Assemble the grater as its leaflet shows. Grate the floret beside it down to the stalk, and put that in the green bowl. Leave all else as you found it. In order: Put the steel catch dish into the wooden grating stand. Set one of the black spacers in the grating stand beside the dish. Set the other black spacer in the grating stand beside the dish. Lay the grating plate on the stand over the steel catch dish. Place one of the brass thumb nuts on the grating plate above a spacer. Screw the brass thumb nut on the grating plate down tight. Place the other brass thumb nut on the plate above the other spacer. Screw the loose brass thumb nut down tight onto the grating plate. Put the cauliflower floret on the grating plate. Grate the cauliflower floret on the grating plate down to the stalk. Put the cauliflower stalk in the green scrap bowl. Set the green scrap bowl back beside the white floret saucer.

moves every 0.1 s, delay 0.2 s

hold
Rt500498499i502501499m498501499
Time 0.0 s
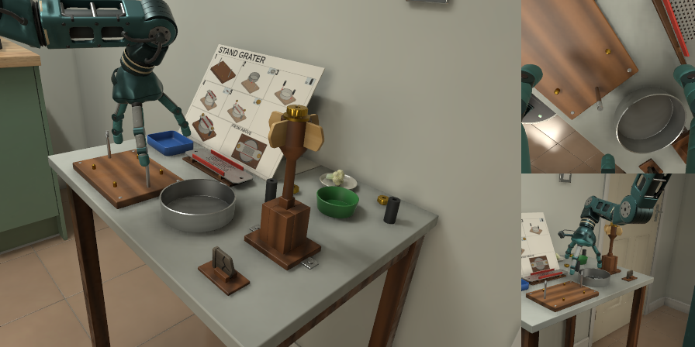C525 R449578436514599506592489462148t500416653i573542653m427542653e398513397

Rt500491495i508505495m492505495
Rt500483489i515509490m485509490
Rt500480486i518511487m482511487
Rt500485488i515509489m485509489
Rt500492493
hold
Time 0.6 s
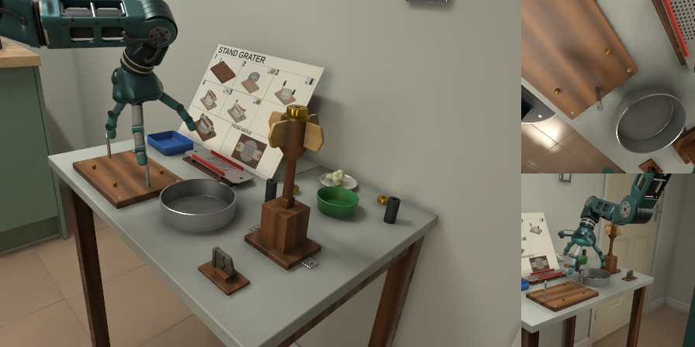C525 R449578436514599506592489462148t500394638i591553640m409553640e398513397

hold
R499500500t500503503i499500500m501500500
R495500502500501501500t500509508i494496503m506496503
R488500505500502502500t500512509i489494507m511494507
R477500510499504503500t500506505i490494507m510494507
R468500514499506504500t500504502i497498502m503498502
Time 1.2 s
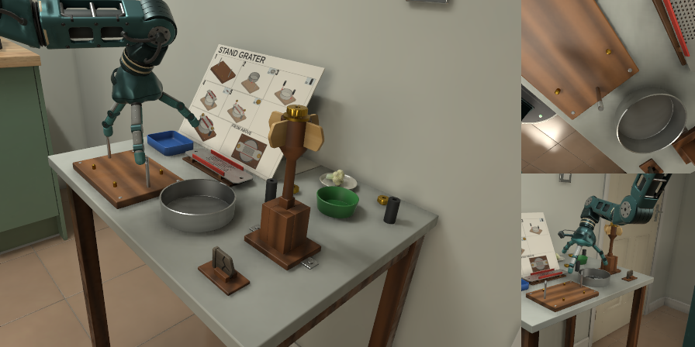C525 R449578436513599506592490462148t500395639i593553639m407553639e398513397

R458500518498508505500t500499499i498499501m502499501
R452500521498509506500t500505502i491495505m509495505
R453500520499508507500t500500501i499499501m501499501
R461500517499507506500t500504502i494497503m506497503
R473500512499505504500t500513506i484491507m516491507
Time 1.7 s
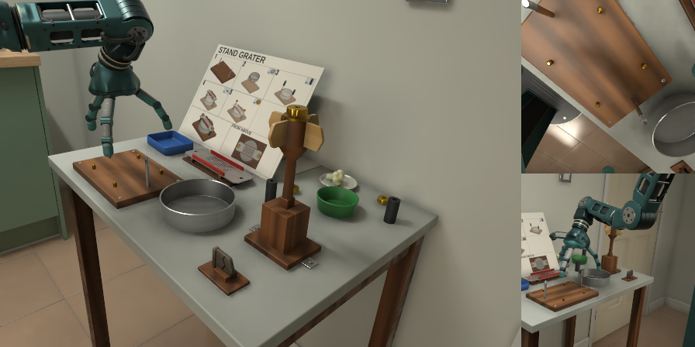C525 R431578443507600502587495452148t500403644i583548645m417548645e388517397

R483500508499503503500t500499500i502501499m498501499
R492500503500502502500t500496498i507504497m493504497
R497500501
hold
hold
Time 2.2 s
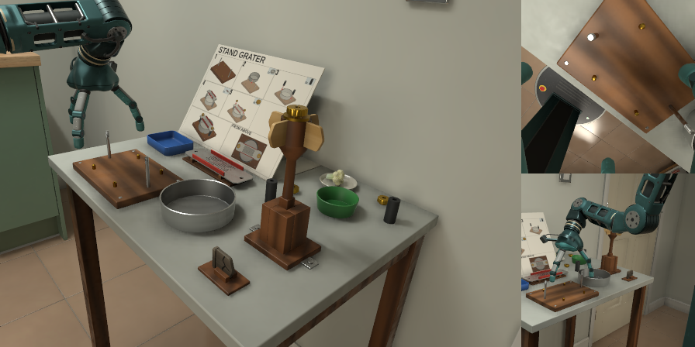C525 R417578449500600500583500444148t500406646i580546647m420546647e382518396

hold
B500500499
B496500492
B490500478
B482501460
R499499497 B475501445
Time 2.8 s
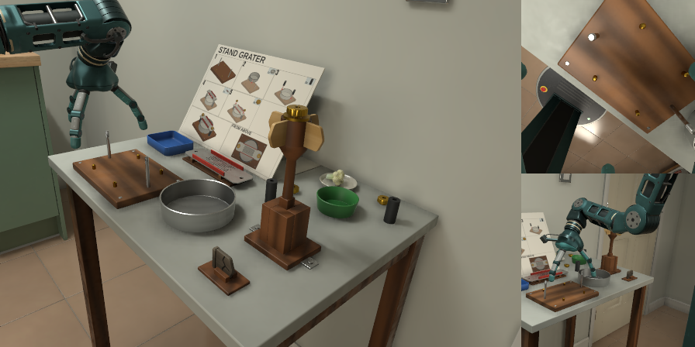C525 R418578448500600500583500444148t500404645i583548646m417548646e382518396

B470502435
R499499497 B467502428
R500499499 B466502425
B466502427
B469502431
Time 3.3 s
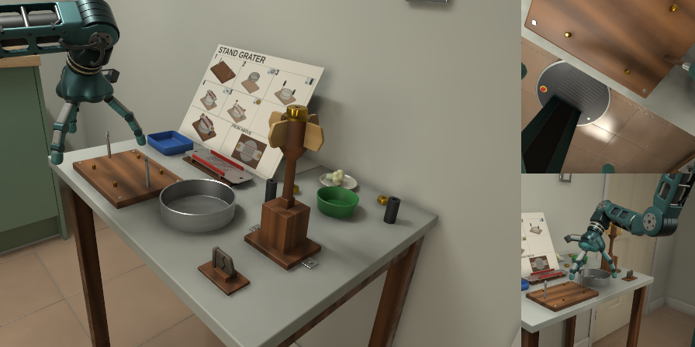C525 R422578425500600500570500429148t500404645i583548646m417548646e377518381

B473502440
R500500501 B479501454
B486501471
R501501502 B494500487
R501501503 B505500497
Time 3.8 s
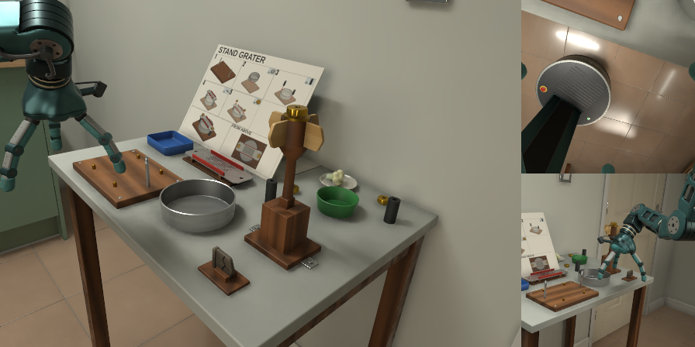C525 R422578396500600500552501414148t500404645i583548646m417548646e367518364

B518500501
B533500501
R504502501 B545500500
B555500499
B562500499
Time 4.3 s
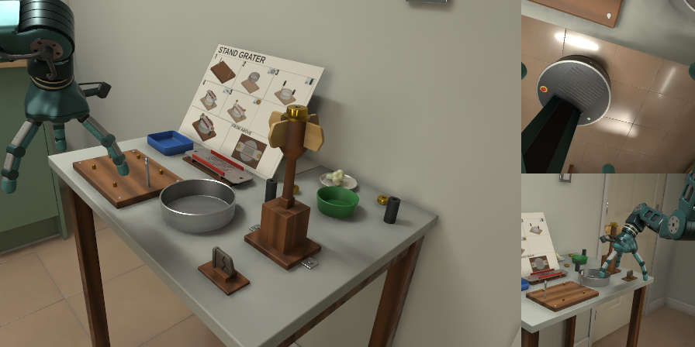C525 R426577397500600500551500414148t500404645i583548646m417548646e373518366

B567500499
B566500500
B562500500
B555500500
B546500500
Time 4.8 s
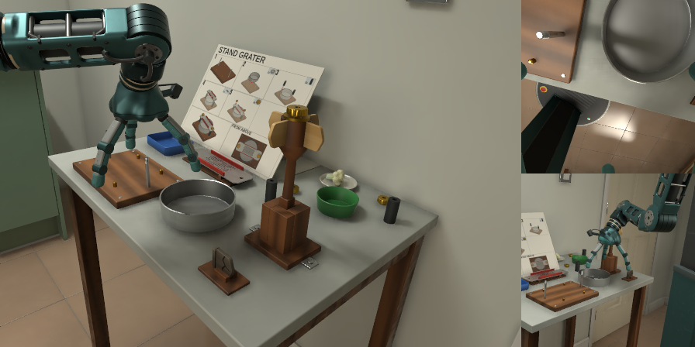C525 R457578408500600500551500414148t500404645i583548646m417548646e402518376

B534500500
B519500500
hold
hold
hold
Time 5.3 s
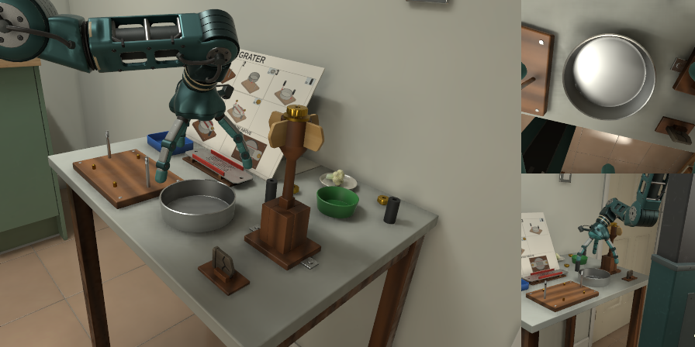C525 R478578415499600500551500414148t500404645i583548646m417548646e422518384

hold
hold
hold
hold
hold
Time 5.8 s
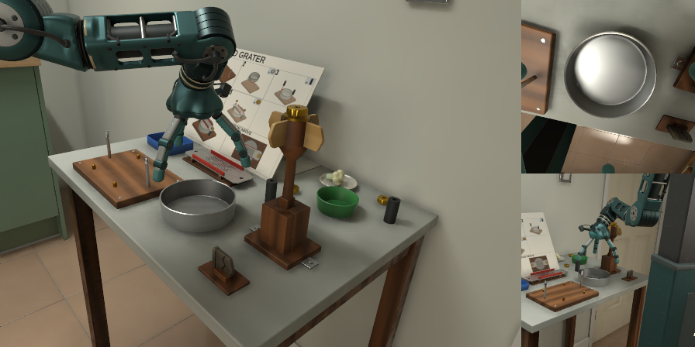C525 R476578415500600500551500414148t500404645i583548646m417548646e422518383

hold
R499501500
R501508500e500508500
R501517500e500517500
R500521500e500523500
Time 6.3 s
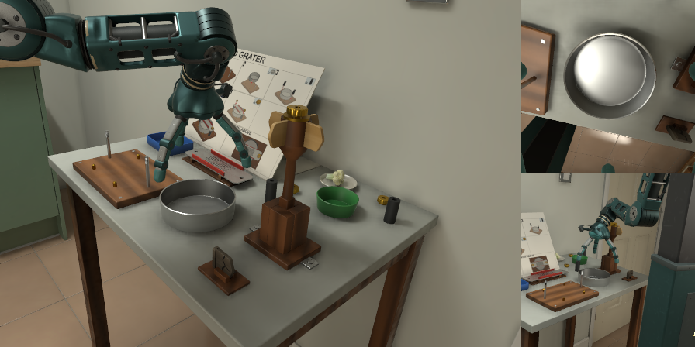C525 R477578415500600500551500414148t500404645i583548646m417548646e422518383

R500518500e500520500
R500511500e500512500
hold
R500500500
hold
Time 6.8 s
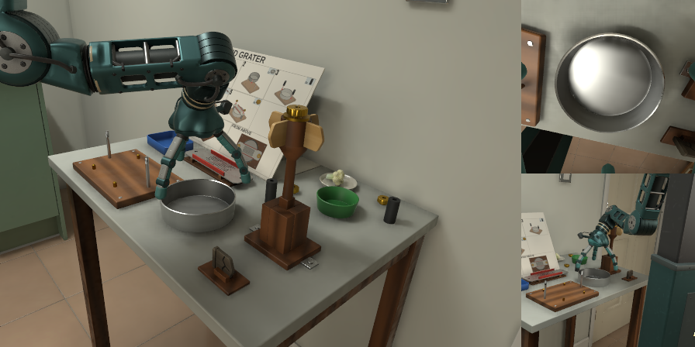C525 R477586415500600500551500414148t500404645i583548646m417548646e422527383

hold
R500504500
R501508501
R502514501
R502519501
R501522501
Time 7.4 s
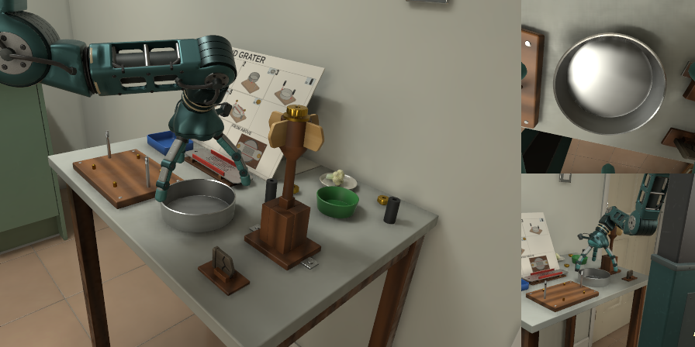C525 R477588415500600500551500414148t500404645i583548646m417548646e423527384

R500521500
R500517500
R500511500
R500505500
hold
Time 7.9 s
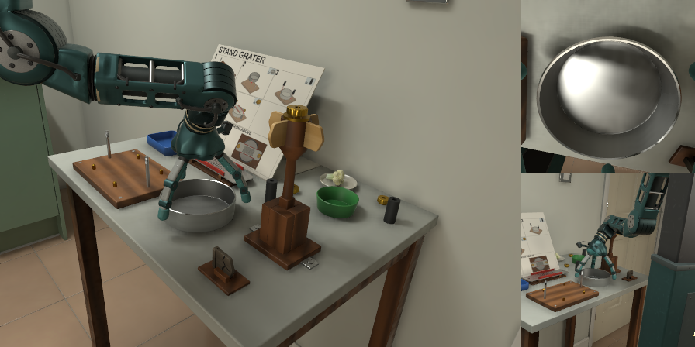C525 R478598416499600500551500414148t500404645i583548646m417548646e424526384

hold
Rt500505504i495497504m505497504
hold
Ri495497503m505497503
Rt500504502i494497503m506497503
Rt500503502i495497503m505497503
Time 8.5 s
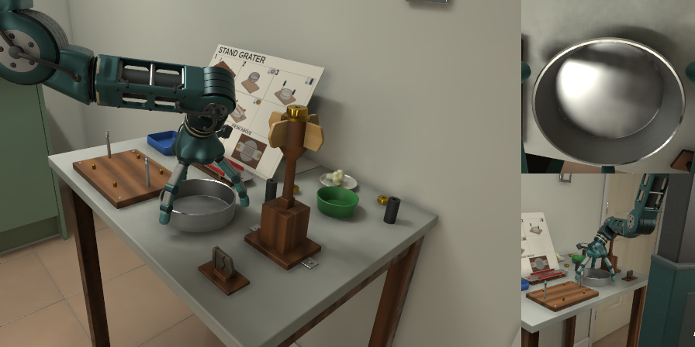C525 R477599416500600500551500414148t500409649i579546649m421546649e424526384

Rt500503502
Rt500503502i497498502m503498502
Rt500504502i496498501m504498501
Rt500505501i496498500m504498500
Rt500505500i499500500m504498500
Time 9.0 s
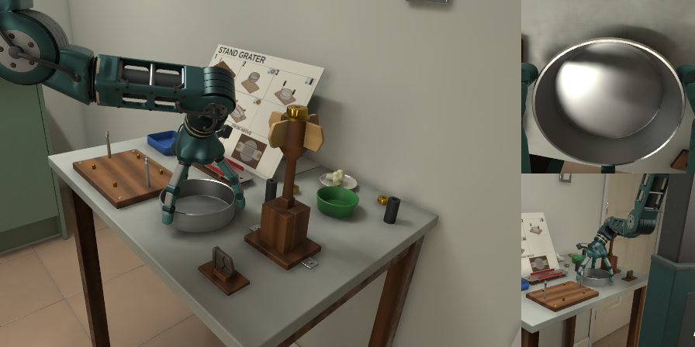C525 R477599416500600500551500414148t500413652i573542652m427542652e424526384

Rt500501500i499499500m501499500
Rt500506503i489494504m510495504
Rt500513504i478488505m519489505
R500500500t500519505i474485505m525486505
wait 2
R500497500
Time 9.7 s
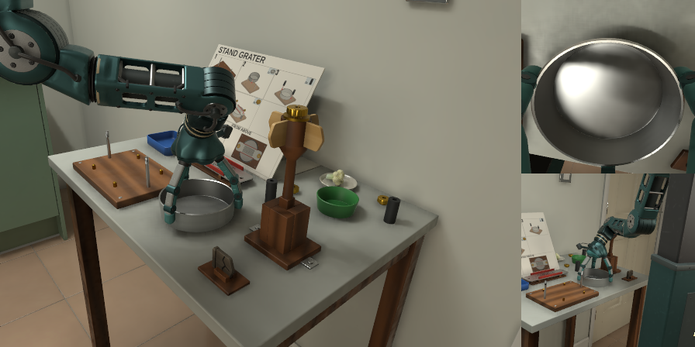C525 R477599416499600500551501414144t500418653i569540653m432539653e425526384

R500492501
R498483504500499499500
R496475508500497500500
R494465514500495500500
R492459521500494500500
R485459529500491500500
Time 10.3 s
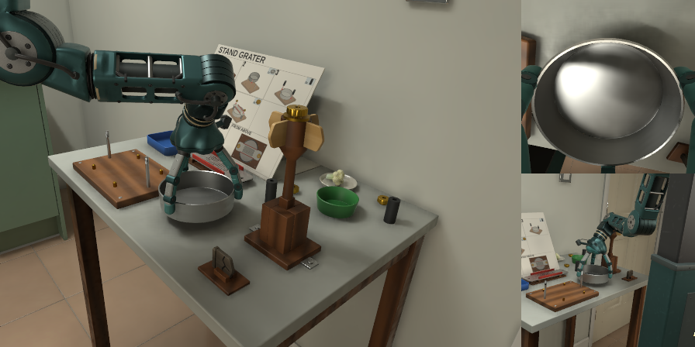C525 R477593417500600500552500415144t500418653i569540653m432539653e423527384

R479464535500488500500
R471471538500486500500
R465479539500484501500
R457488539500482501500
R453495538500481500500
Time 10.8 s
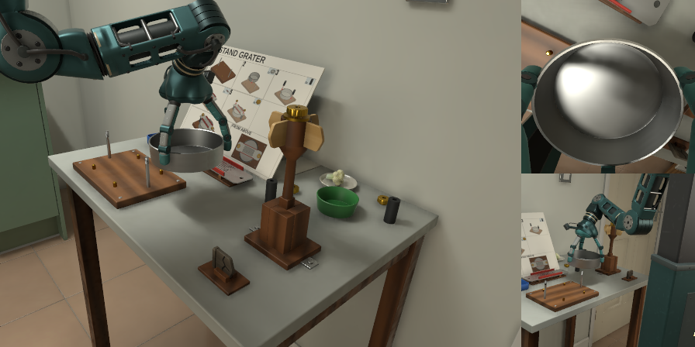C525 R466573434501600500568500427144t500418653i569540653m432539653e420527390

R452503533500482500500
R455510528501484501500
R460519518501487501500
R466527509501490501500
R474531500500493500500
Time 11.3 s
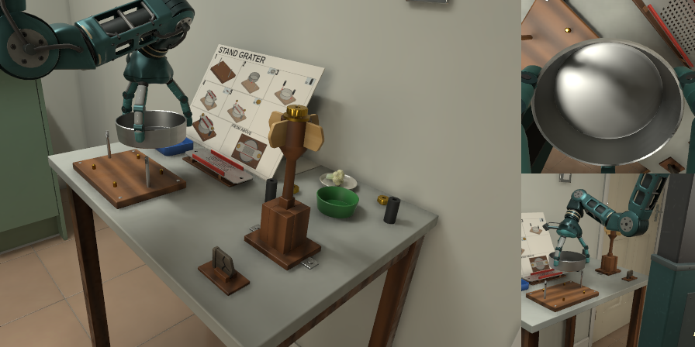C525 R445573450501600499586499449144t500418653i569540653m432539653e415527394

R481529496500496500500
R488522494
R493515495501499501500
R497507497
hold
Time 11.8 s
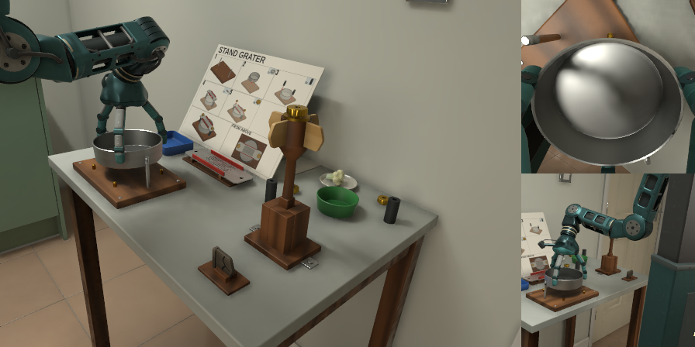C525 R432587450501600499591499459144t500418653i569540653m432539653e409529390

hold
R500502500
R500505500
R499508500
R499509500
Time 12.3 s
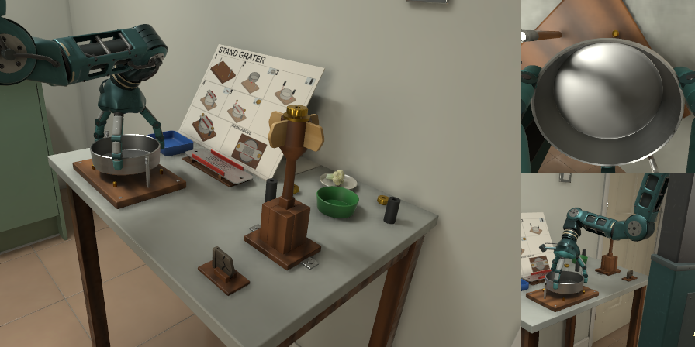C525 R432589450500600500591500459144t500418653i569540653m432539653e409529390

R499509500
R500508500
R500506500
hold
R500501500
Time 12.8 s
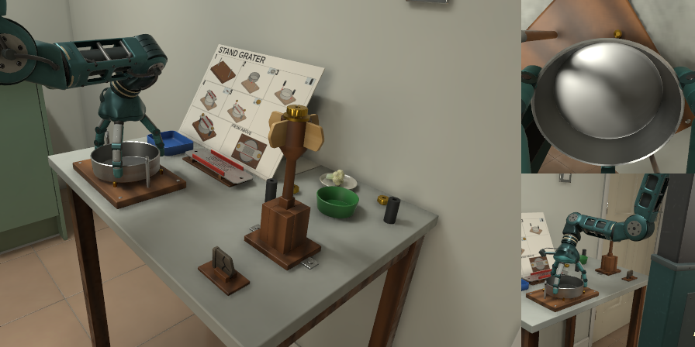C525 R431594450500600500591500460144t500418653i569540653m432539653e409529390

Rt500513503i482489504m518490504
Rt500504501i494496502m506497502
Rt500499500i501500500m499500500
R500500500t500499500
Rt500499500i501501500m499501500
Rt500499500i501501501m499501501
Rt500495498i505503498m495503498
Rt500489493i510506494m490506494
Rt500492495i508505495m492505495
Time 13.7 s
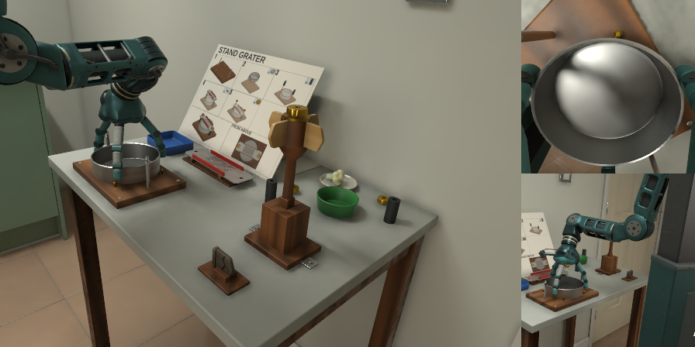C525 R431594450500600500591500460148t500414652i573542652m428542653e409529390

Rt500497497
Ri501501499
hold
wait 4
R500496500
R501492500
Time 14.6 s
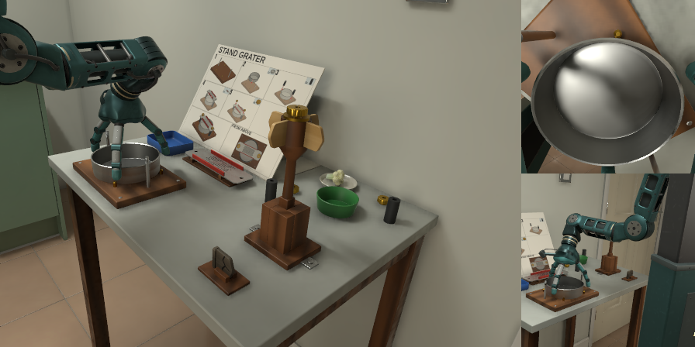C525 R431594450500600500591500460148t500407647i581547647m420546648e409529390

R502485499500501499500
R505479499500503500500t500502502i497498502m504498502
R513474497500508500500t500508505i492496505m508495505
R524473495500514500500t500512506i489494505m511494505
R538477492499522500500t500510504i490494503m510494503
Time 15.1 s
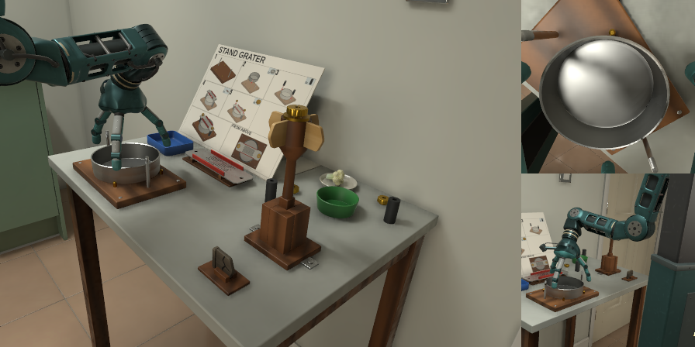C525 R433587450500600500590500457148t500408648i579546648m421545649e408529389

R549482490499528500500t500507501i492495501m509495501
R559489488500534500500t500504500i490494500m510494500
R565495486500537500500t500504500i489494500m510494500
R569499485500539499500t500507500i490494500m510495500
R570501485500540499500t500510500i489494500m510494500
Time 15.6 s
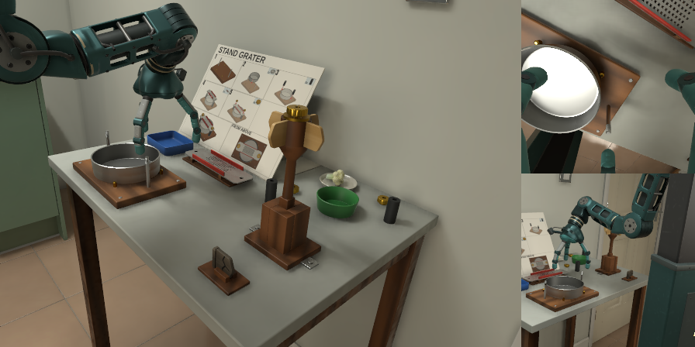C525 R456578445499600500561500421132t500422653i563536652m438536653e414528390

R569503485499540499500t500509500i489494500m510494500
R568505486499540499500t500509500i489494500m510494500
R566508486500538499500t500508500i489494500m510494500
R562511487500536499500t500509500i489494500m510494500
R553513489500530499500t500509500i490494500m510494500
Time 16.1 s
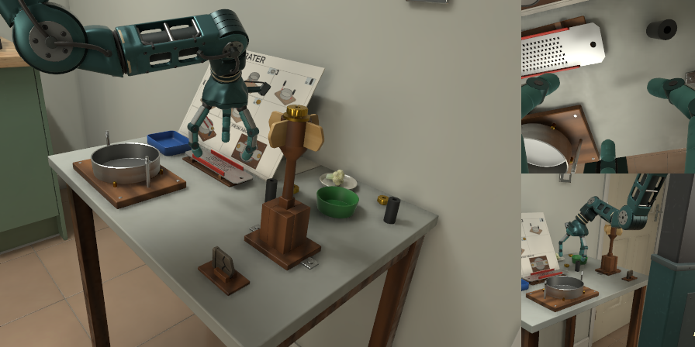C525 R494580437499600500489500401096t500437653i545526652m454526653e433522392

R542512492499524498500t500510500i490494500m510494500
R529510494499517498500t500510500i490494500m511494500
R517507497500511499500t500510500i491495500m510494500
R508504499500505499500t500512500i496497500m505497500
Rt500512500i497498500m504498500
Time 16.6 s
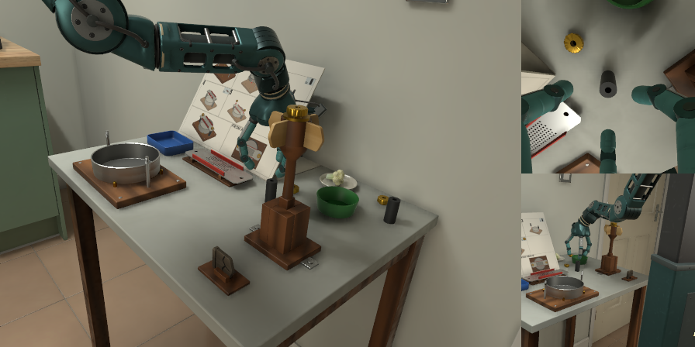C525 R513585433499600500453500412065t500451653i531518652m468518653e444516394

R500500500t500513500i498499500
Rt500502499i496497499m505497499
Rt500506497i489494496m510494496
Rt500502500i499499500m501499500
R499503501t500508499i495497498m505497498
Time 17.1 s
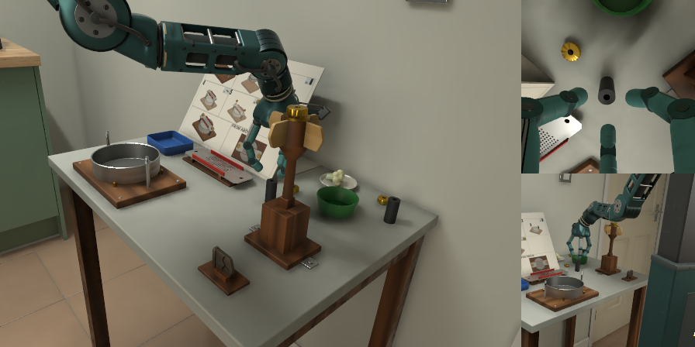C525 R515585433500600500451500413046t500465652i525515652m475514652e445515395

R499506501t500499501i506503502m494503502
R499511501t500500501
R500515501
R500518500
R500517500
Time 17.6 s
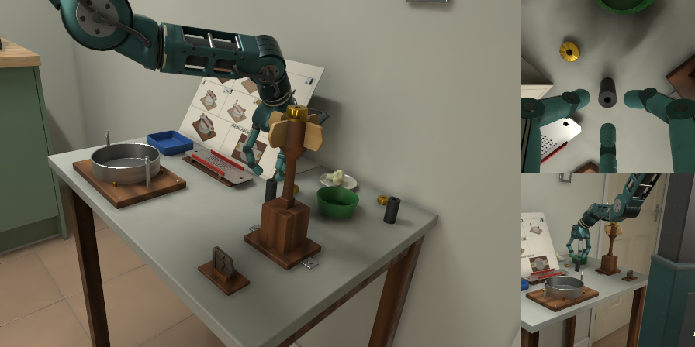C525 R514588433500600500451500413043t500469652i525515652m475515652e445515395

R500513500
R500508500
R500504500
hold
hold
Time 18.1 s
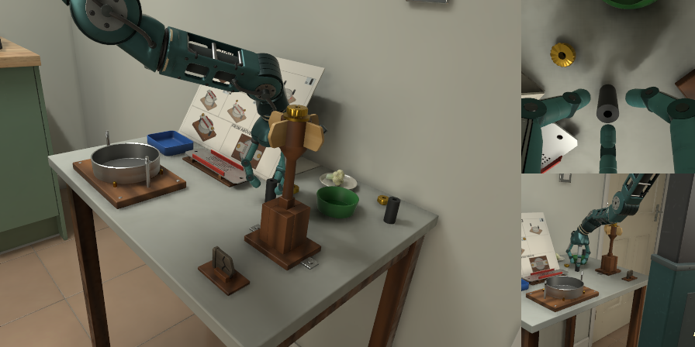C525 R514595433500600500451500413045t500469653i527515652m474515653e448513396

hold
Rt500506500i496498500m505497500
hold
Rt500506500i496498500m505497500
Rt500506500i496498500m505497500
Rt500505500i496498500m505497500
Rt500506500i496498500m505497500
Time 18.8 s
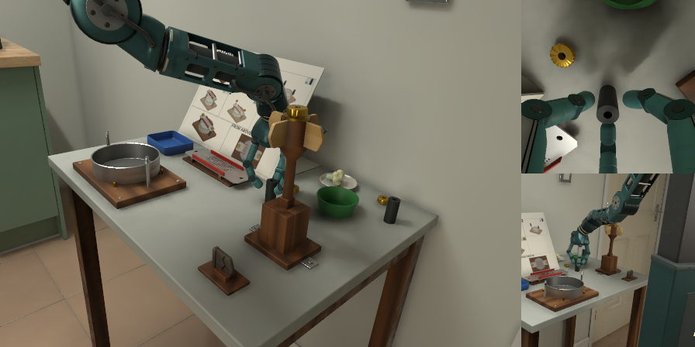C525 R514595433500600500451500413035t500475653i523513652m478513653e448513396

Rt500506500i496498500m505497500
Rt500506500i496498500m505497500
Rt500506500i496498500m505497500
Rt500503498i496498498m504498497
Rt500506496i491495495m509495494
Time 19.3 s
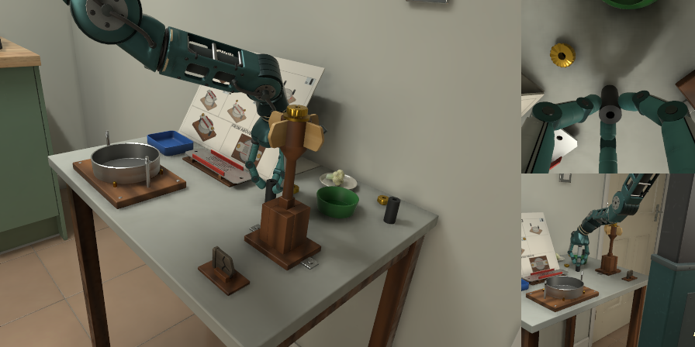C525 R514595433500600500451500413021t500483653i519511653m484509653e448513396

Rt500510494i486492492m514492491
Rt500511495i486492493
Rt500510495
hold
Ri486492493
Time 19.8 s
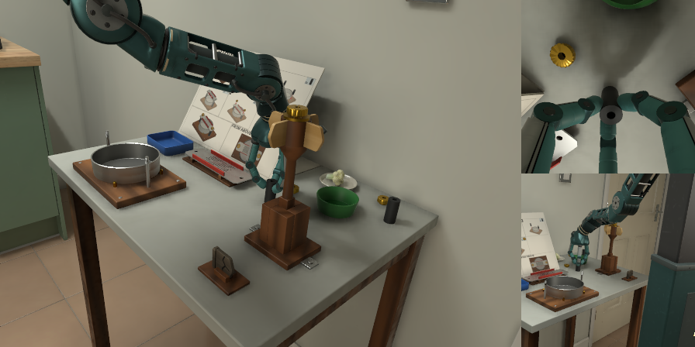C525 R514595433500600500451500413018t500485652i518510652m486508652e448513396

hold
R500498500
R500495500
R498491500
R495486500
R488481500500499500500
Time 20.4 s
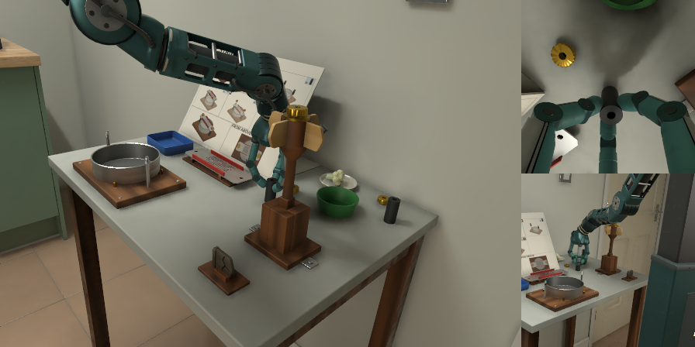C525 R514594433500600500451500413018t500485652i518510652m486508652e447513396

R479476500500497500500
R467475500500496500500
R456475500500496500500m513494494
R447477500500495501500
R440479500500494501500
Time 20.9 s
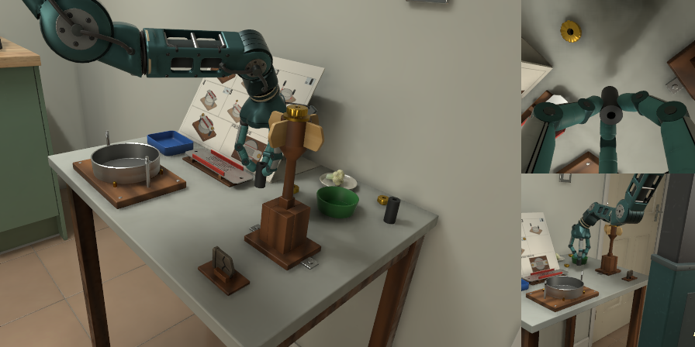C525 R504583433501600500454500411018t500485652i518510652m486508652e432523391

R436481499500493501500m513494493
R434481499500493501500m513494493
R437481500500494501500m513494493
R440482500500494501500m513494493
R447484500500494501500m513494493
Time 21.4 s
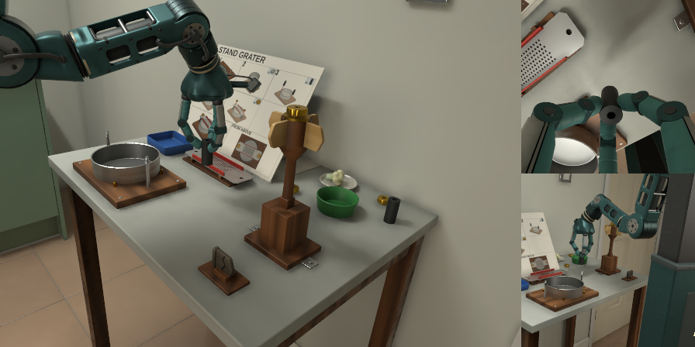C525 R476573432501600500463501407018t500485652i518510652m486508652e412529385

R456487500500495501500m513494494
R468491500500497501500m513494494
R478494500500498501500m513494493
R488497501m513494493
R495499501m513494493
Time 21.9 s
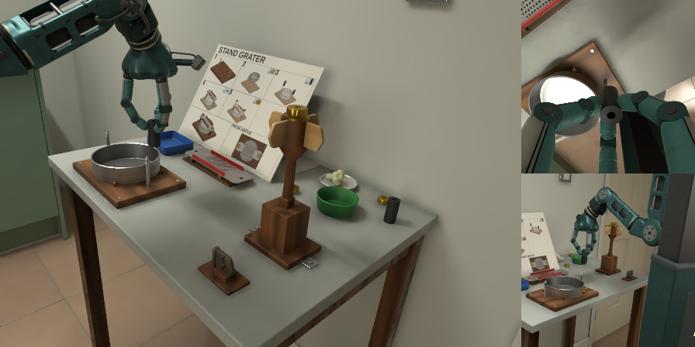C525 R451566432501600500471501404018t500485652i518510652m486508652e397530376

Ri485492492m513495493
Rm513495493
Rm513495494
R500502500i486492493m513495494
R500505500m513495494
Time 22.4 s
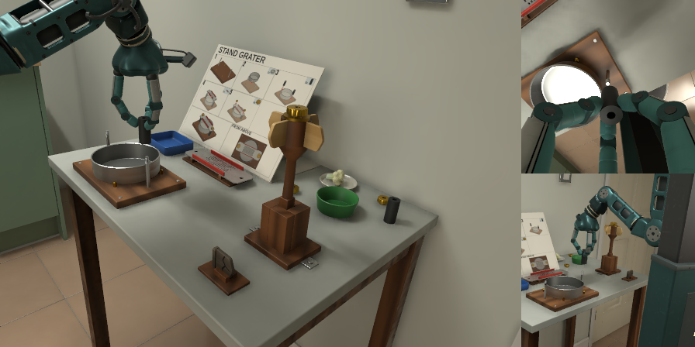C525 R448565432500600500472500404018t500485652i517510652m486508652e396530374

R500510501m514495494
R500515502m514495494
R500517502m514495493
R500515501m514495493
R500512501m514495493
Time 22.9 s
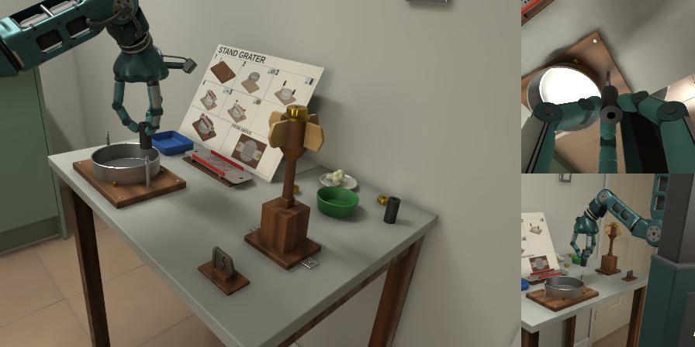C525 R448569433500600500472500404018t500485652i518510652m486508652e395530374

R500510500m514495493
R500507500m514495493
R500505500m514495493
R500503500m514495493
Rm514495493
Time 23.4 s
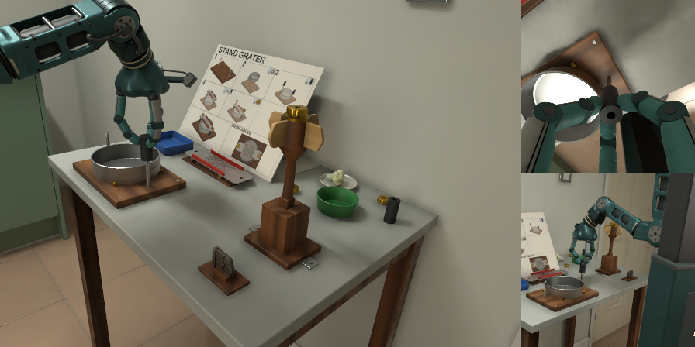C525 R448575433500600500472500404018t500485652i518510652m486508652e394530373

Rm514495493
Rm514495493
R500500500499499500500t501509496m514496493
Rm514496493
Ri486492492m514496493
R500502500t501509496i485492492m514496493
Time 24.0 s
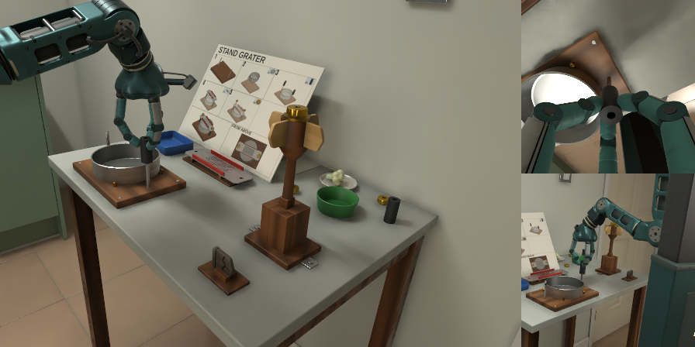C525 R448576433500600500473500404018t500485652i518510652m486508652e394530373

R500505500m514496493
R500511500t501509496m514496494
R500518500t501509496m514496494
R500522500m514496493
R500524499m514496493
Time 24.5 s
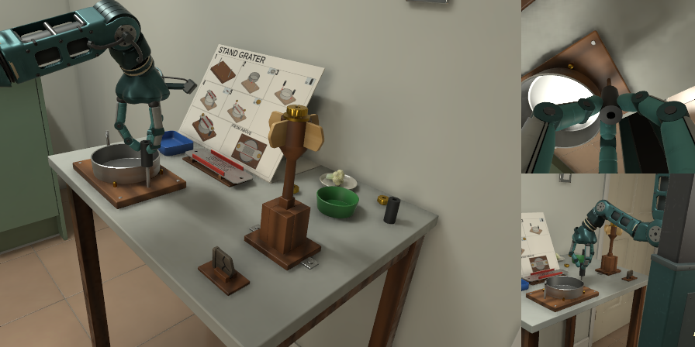C525 R448580433500600499473499404018t500485652i517510652m486508652e394530373

R500522499t501509496m514496493
R500518499m514496493
R500513500m514496493
R500508500m514496493
Rt500505498i492496497m507498497
